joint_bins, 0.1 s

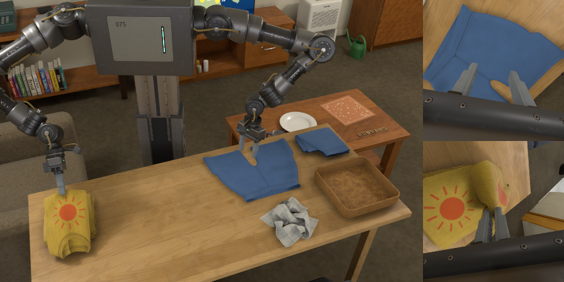R joints 61 57 -122 120 16 -48 -10, 451 -279 944, 63 21 -75, 71 23 67, 7. L joints 5 81 -75 133 -14 -45 55, 184 392 912, 17 -9 -98, -69 -72 -5, 55. Torso joints 924. Base. Camera 1471 269 2037, -77 -1 -64, -2 100 0

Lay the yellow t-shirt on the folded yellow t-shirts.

122 128 128 127 138 129 119 15 128 128 128 128 128 128 128 128 128 128 128 128
